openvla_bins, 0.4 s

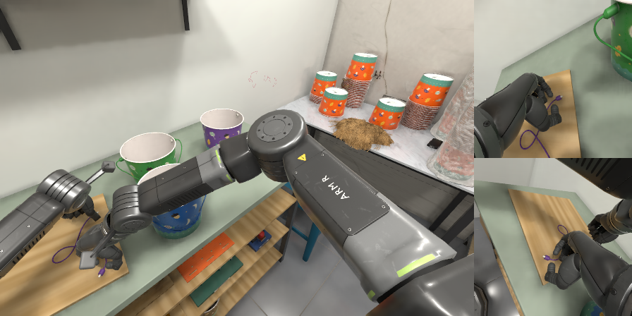R -315 256 537, -5 86 51, -98 -14 15, 9, tips 17 30 107, 18 64 108, 6 43 75, -10 40 66, -21 39 60. L -422 164 658, 6 73 68, 82 35 -44, 9, tips 18 -30 106, 18 -64 108, 6 -43 74, -10 -40 66, -21 -39 60. Base. Camera 570, 1 -79 -61

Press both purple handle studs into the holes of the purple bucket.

129 128 129 128 128 128 24 128 128 128 128 128 128 128 128 128 128 128 128 128 128 128 129 128 128 128 128 128 24 128 128 128 128 128 128 128 128 128 128 128 128 128 128 128 128 128 128
